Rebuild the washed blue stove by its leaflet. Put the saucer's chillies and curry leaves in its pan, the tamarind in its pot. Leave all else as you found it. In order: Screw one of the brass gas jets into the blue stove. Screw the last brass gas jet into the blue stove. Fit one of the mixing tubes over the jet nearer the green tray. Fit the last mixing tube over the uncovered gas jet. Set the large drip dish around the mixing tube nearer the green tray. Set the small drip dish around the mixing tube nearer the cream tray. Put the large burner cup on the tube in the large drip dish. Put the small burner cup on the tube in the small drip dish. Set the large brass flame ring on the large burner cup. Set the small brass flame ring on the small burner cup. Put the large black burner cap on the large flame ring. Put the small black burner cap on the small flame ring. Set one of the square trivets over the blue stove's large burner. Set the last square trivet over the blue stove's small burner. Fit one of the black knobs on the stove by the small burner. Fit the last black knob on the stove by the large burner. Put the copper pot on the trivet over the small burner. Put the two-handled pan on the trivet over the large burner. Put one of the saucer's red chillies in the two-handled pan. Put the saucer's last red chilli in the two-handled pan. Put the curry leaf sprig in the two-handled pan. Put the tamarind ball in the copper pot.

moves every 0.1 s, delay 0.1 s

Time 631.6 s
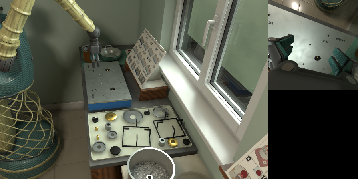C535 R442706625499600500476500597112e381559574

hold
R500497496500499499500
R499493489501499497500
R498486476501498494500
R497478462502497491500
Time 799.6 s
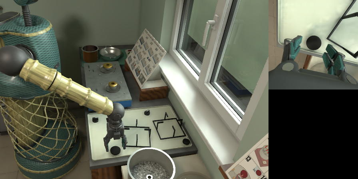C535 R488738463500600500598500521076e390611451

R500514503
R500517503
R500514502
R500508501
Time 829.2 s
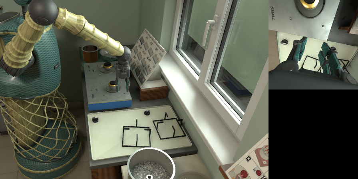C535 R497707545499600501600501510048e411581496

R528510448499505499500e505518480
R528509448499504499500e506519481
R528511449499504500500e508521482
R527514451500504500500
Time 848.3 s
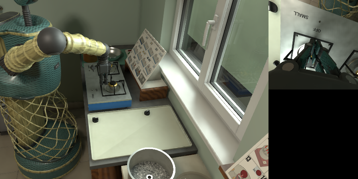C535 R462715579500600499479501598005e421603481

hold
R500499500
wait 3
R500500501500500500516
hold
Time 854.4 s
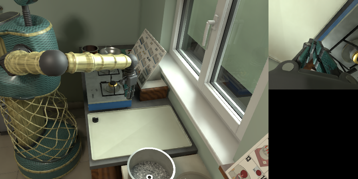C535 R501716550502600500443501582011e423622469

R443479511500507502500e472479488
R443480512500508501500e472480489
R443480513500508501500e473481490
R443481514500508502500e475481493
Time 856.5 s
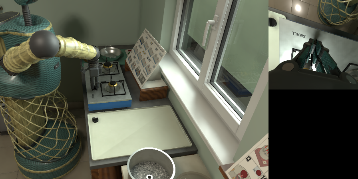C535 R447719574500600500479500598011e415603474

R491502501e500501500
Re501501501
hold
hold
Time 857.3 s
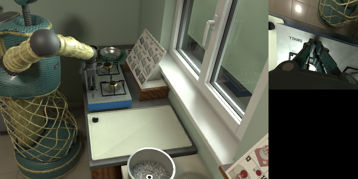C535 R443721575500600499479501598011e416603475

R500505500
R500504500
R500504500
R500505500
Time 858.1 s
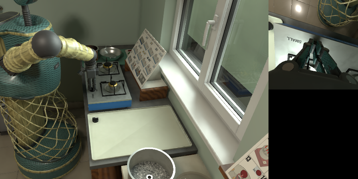C535 R443723575501600499479501598011e417604475

R500511500
R501500500500500500500
hold
hold
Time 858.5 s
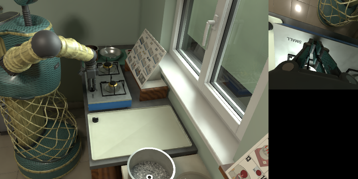C535 R443723575501600499479501598011e417604475

hold
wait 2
R501500501500500500515
hold
R500500501
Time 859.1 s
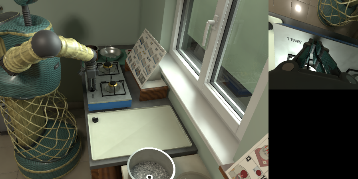C535 R443723575501600499479501598011e417604475

hold
hold
R500500500
hold
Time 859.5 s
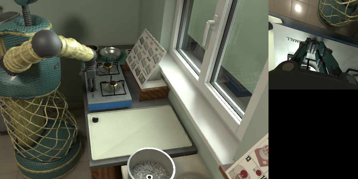C535 R443723575501600499479501598026e417604475

hold
R500493500
R500484499
R501473495500499500500e482492490
R502468489500499500522e476494483
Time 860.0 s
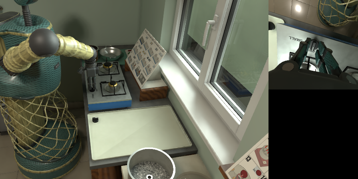C535 R443717574501600499479501598026e413601473

R505477474500498501500e471502473
R508494460500497501500e470513466
R511507449500496500500e467522461
R512513446500496500500e468526462
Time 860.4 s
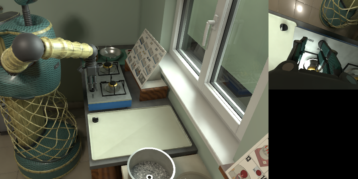C535 R446712559500600500475500597048e399606459

R512516444499496500500e467528464
R512517444499495500500e467527467
R511519444499495500500e468527471
R511521447499496500500e472526475
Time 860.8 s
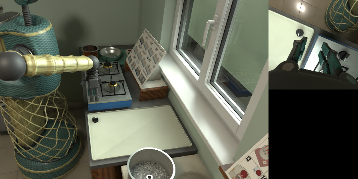C535 R450718538500600501469499595048e388615448

R508527460499497500500e484523483
R505532474499498500500e496519491
R503529487e503513496
R502520496e505509498
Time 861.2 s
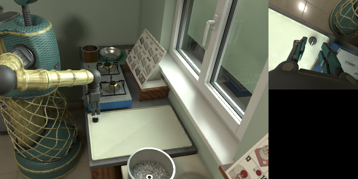C535 R454732522499600501465499594048e381627439

R500510500499500499500e504503500
hold
hold
hold
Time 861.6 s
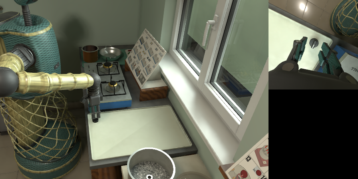C535 R453734522500600500465500594048e382628439

R501503501500503500484
R501507502500507500500
R500514503500510500500
R500518503500509500500
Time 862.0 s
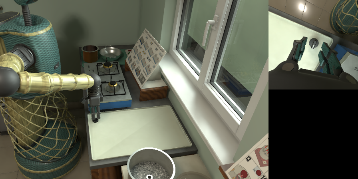C535 R454736522500600500471500596048e383628440

R500518502500505500500e508508500
R500514501500502500500
R500508500
hold
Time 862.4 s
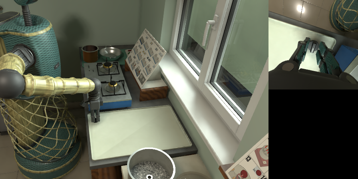C535 R454743523500600500478500598032e387630440

R500500501
R499500501500500500468
hold
hold
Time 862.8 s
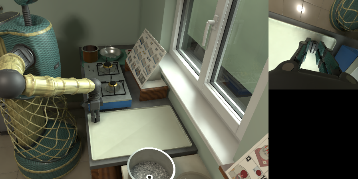C535 R454744523500600500478500598011e387630440

hold
hold
hold
R500491500
R500481501
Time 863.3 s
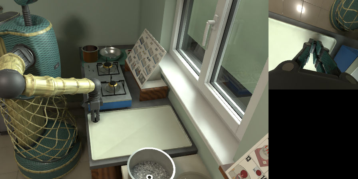C535 R454742523500600500478500598011e386630440

R499466506e490486501
R498455514e491481504
R496453528e501475511
R494460542e515472519
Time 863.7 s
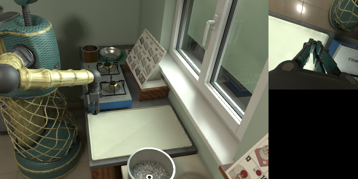C535 R453728527500600500479500598011e383625441

R492471554e529471527
R491481560e536473532
R491487561e540475537
R491489561e540476540
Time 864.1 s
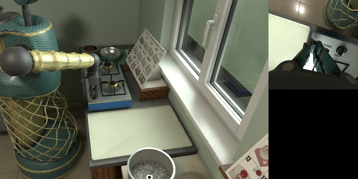C535 R450716549500600499478501598011e394612452

R490489563e539477543
R489489564e538478546
R490489563e536480549
R490489562e533481551
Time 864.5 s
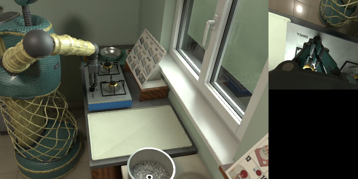C535 R445711578500600499479501598011e414599477

R490489562e530483552
R490488562e528484554
R490489563e526486555
R490490562e522488555
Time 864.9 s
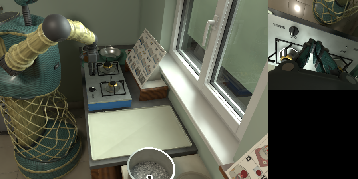C535 R441706604500600498479502598011e426592500

R490491562e520490557
R491494560e518492556
R492504553e518498552
R494516542502501501500
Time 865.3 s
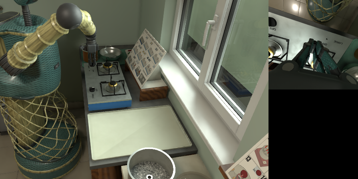C535 R437704626500600498479502598011e432588519

R496526528
R498531516501500500500
R499528508e512510518
R500521503e509510510
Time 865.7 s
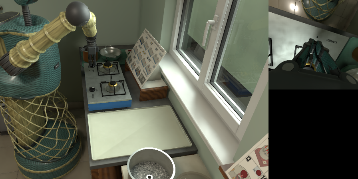C535 R436716637499600499479501598011e440592537

R500511500
hold
hold
hold
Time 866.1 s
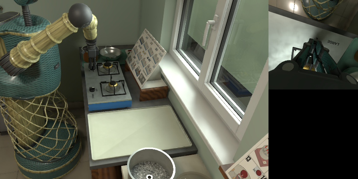C535 R436719637500600500479500598011e441593539

hold
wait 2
R500501500
hold
hold
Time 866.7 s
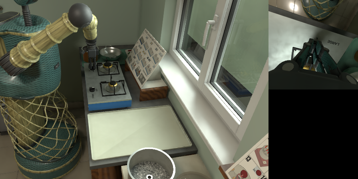C535 R436719637500600500479500598011e441593539

hold
R494501501
R488503501
R485504501
R486504502e500499506
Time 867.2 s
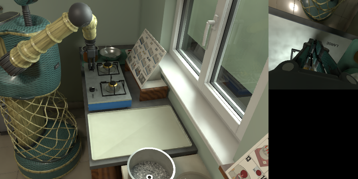C535 R433720637500600500479500598011e440592540

R491503501e502501503
Re501501501
hold
hold
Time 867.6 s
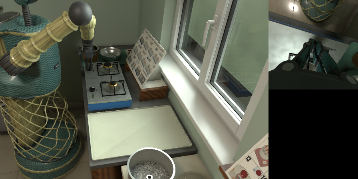C535 R429721638500600500479500598011e440592542

hold
R500501501
R500503501
R500505500
R500505500
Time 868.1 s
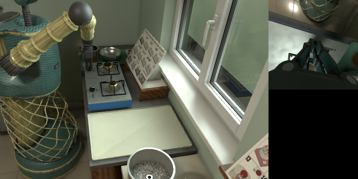C535 R429722638500600500479500598011e441592542

R500504500
R500504501
R500505500
R500507500
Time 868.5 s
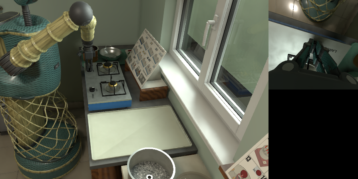C535 R429723638500600499479501598011e441592544

R500509500
R500511500
R500513500
R500500501
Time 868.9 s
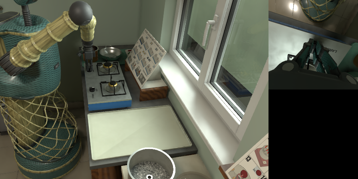C535 R429723638500600500479501598011e441592544

hold
hold
hold
hold
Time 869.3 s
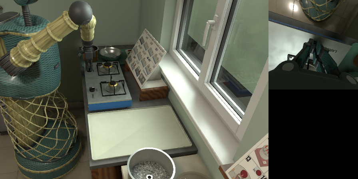C535 R429723638500600499479501598011e440592544

hold
R500500500500500500515
hold
hold
hold
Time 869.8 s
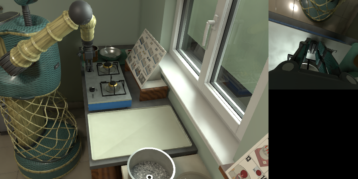C535 R429723638500600499479501598026e440592544

hold
hold
R500495501
R500489500
R499481500e495495488
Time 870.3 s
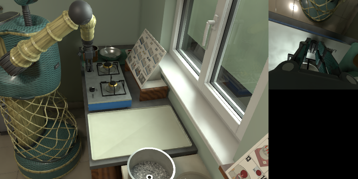C535 R430721638500600499479501598026e439591543

R499476500e495495485
R500479500e494494488
R500485500e495495493
R500493500500500501500e498498496
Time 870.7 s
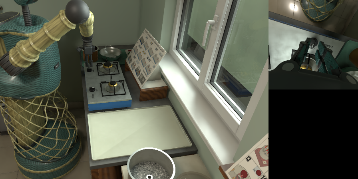C535 R429713638500600500479500598026e438589539

Re500499499
hold
R500500501
hold
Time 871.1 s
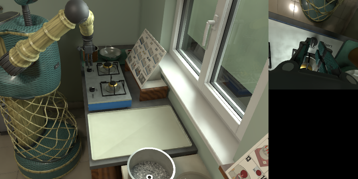C535 R429712638499600500479500598026e437588538

hold
B500500503
B499500511
B499500523
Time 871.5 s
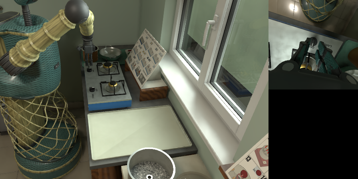C535 R429712639499600500478500598026e438588539

B498500536
R500500501 B498500547
B497500557
R499500501 B497500566
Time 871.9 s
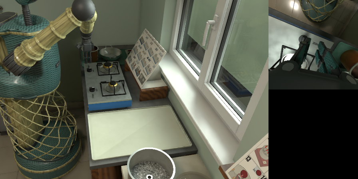C535 R425712649499600500468500595026e443588549

B496500572
B496500575
B496500578
B497500577
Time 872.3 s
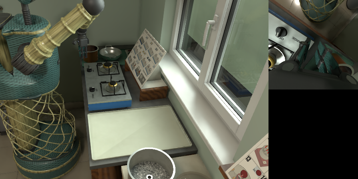C535 R411712671499600499446500584026e454588580

B496500576
B496500571
B497500566
B497500558
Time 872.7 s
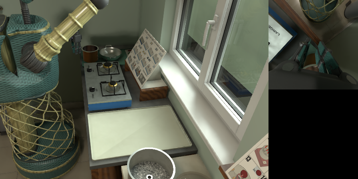C535 R397712684500600499430500572026e456588601

B497500549
B498500537
B499500526
R501500500 B499500513
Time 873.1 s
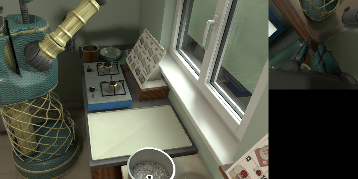C535 R385712692500600499421500562026e455588620

R501500499
hold
hold
hold
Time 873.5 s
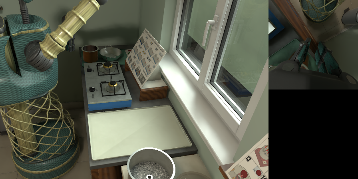C535 R384712693500600499421500561026e455588622

hold
R500499500
R500493500
R501485501500501500500
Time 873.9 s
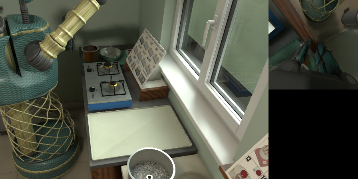C535 R384712693500600499421500561026e455588622

R504474505500504500500e501493486
R511469512500508500522e501492485
R522477525500517500500e498494493
R531489536500525500500e495497503
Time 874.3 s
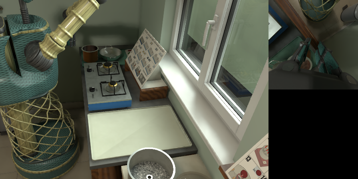C535 R388701696500600500426500568031e455585617

R536498543500529500500e493500511
R537502544500530500500e492501516
R538503544500530499500e491503519
R538504544500530499500e491504521
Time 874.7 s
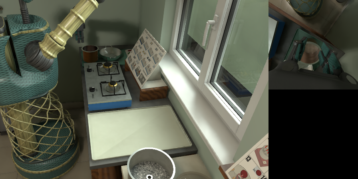C535 R405700717499600499466501594048e452585623

R537506544501530499500e490506523
R536509542501529499500e491508524
R529519533501523499500
R519527523501516499500
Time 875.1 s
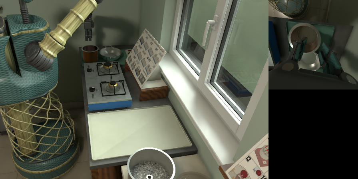C535 R418703732500600499503501600048e449588630

R510527512501508499500
R504520505501503500500e501509510
R500510500e503506504
R500504499e501502501
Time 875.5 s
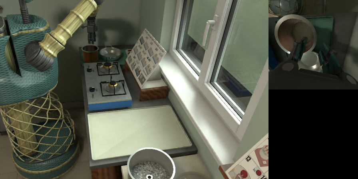C535 R422713737499600500514500599048e448593637

R499500500500500499500e499500500
R499500500e499500501
hold
R500501500500500500490
